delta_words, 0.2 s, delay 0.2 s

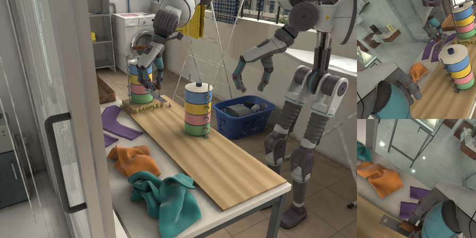R -96 413 1132, 18 98 10, -84 20 -50, 10, tips 21 40 154, 34 70 156, 9 72 154. L 249 335 915, 0 100 0, 100 0 1, 40, tips 22 -28 153, 34 -88 155, 9 -88 154. Base. Camera 621, 0 45 89, 100 -1 0

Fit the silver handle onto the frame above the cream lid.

R right 61 up 70 near 13 tipaway 0 close 10t503521494i497488495m500492496 L right 1 open 1t500500500i500500499m500500500 B500500500
